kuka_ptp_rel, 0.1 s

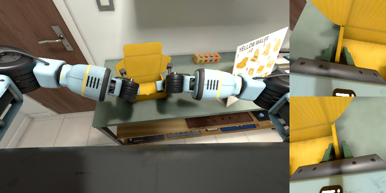R joints 103 34 -97 109 33 -72 77, 574 -117 24, 66 4 -75, 16 -98 8, 29. L joints 117 19 -114 109 43 -84 107, 540 93 24, 64 19 -74, 14 -98 -13, 32. Torso joints 413. Base. Head -1 55. Camera 176 -2 469, 57 -1 -82, -2 -100 0

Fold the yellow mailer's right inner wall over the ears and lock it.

R: GRIP(41.8)
L: PTP_REL {A1 -0.02, A2 -0.08, A3 0.04, A4 -0.06, A5 0.04, A6 -0.04, A7 -0.01}
L: GRIP(42.7)
